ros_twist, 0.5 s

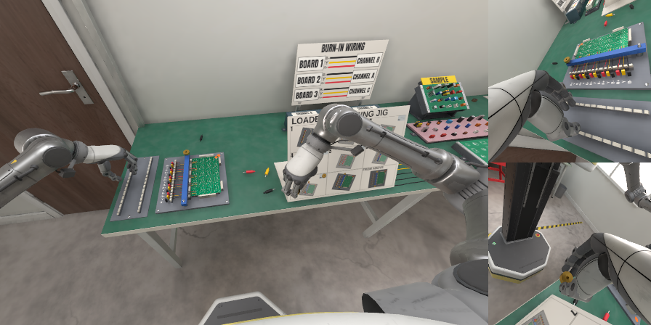R 430 -219 101, 0 -1 -100, -50 86 -1, 18, tips 15 31 134, 26 65 136, 7 66 136, -11 46 60. L 599 342 70, 0 0 -100, -64 77 0, 31, tips 15 -27 134, 25 -74 135, 7 -74 135, -12 -75 131. Base. Camera 133 -11 597, 65 -10 -75, -15 -99 0

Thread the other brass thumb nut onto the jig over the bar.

right_twist: {linear: {x: 0.008, y: 0.233, z: -0.040}, angular: {x: 0.00, y: 0.00, z: 0.00}}
right_gripper: {position: 0.004}
right_thumb: {thumb_x: 0.000, thumb_y: 0.000, thumb_z: 0.000}
right_index: {index_x: 0.000, index_y: 0.000, index_z: 0.000}
right_middle: {middle_x: 0.000, middle_y: 0.000, middle_z: 0.000}
right_ring: {ring_x: 0.000, ring_y: 0.000, ring_z: 0.000}
left_twist: {linear: {x: 0.000, y: 0.001, z: -0.001}, angular: {x: 0.00, y: 0.00, z: 0.00}}
left_gripper: {position: 0.031}
left_thumb: {thumb_x: 0.000, thumb_y: 0.000, thumb_z: 0.000}
left_index: {index_x: 0.000, index_y: 0.000, index_z: 0.000}
left_middle: {middle_x: 0.000, middle_y: 0.000, middle_z: 0.000}
left_ring: {ring_x: 0.000, ring_y: 0.000, ring_z: 0.000}
cmd_vel: {linear: {x: 0.000, y: 0.000}, angular: {z: 0.000}}
